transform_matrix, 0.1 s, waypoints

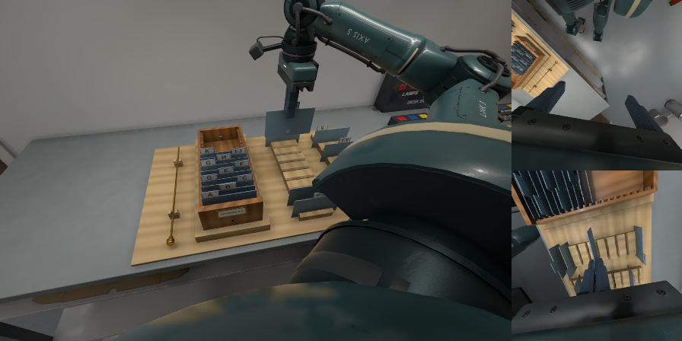R 359 -465 227, 1 2 -100, 82 -58 0, 1. L 310 166 513, 0 0 -100, 0 100 0, 110. Base. Head -46 44. Camera 85 -59 497, 49 -52 -70, -72 -69 0
right matrix: 0.578 0.816 0.011 0.359 0.816 -0.578 0.023 -0.465 0.025 -0.004 -1.000 0.227; gripper: 0.001
left matrix: -1.000 -0.001 0.002 0.310 -0.001 1.000 0.002 0.166 -0.002 0.002 -1.000 0.513; gripper: 0.110
base: 0.000 0.000 0.000
head: -0.808 0.773

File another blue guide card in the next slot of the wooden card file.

right matrix: 0.573 0.820 -0.002 0.431 0.820 -0.573 0.006 -0.395 0.004 -0.005 -1.000 0.234; gripper: 0.000
left matrix: -1.000 -0.001 0.001 0.311 -0.001 1.000 0.001 0.167 -0.001 0.001 -1.000 0.513
head: -0.800 0.771
